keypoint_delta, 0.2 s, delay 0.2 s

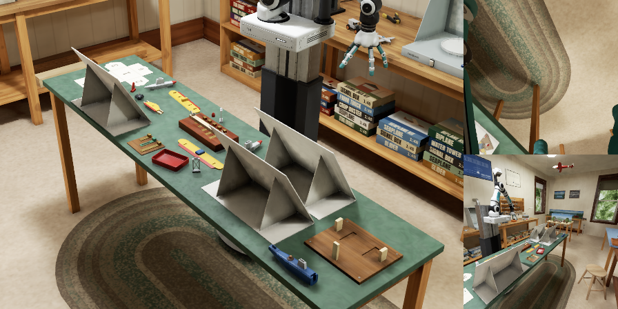R 556 1092 2464, 0 100 0, 73 0 -69, 158, tips 0 -90 147, 111 -36 131, 53 73 147, -53 73 147, -111 -36 131. Base. Camera 1395, 0 53 85, 100 0 0

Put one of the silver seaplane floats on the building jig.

R485503489506497506490502502t500506500i502499498m497496500r503496500l498499498
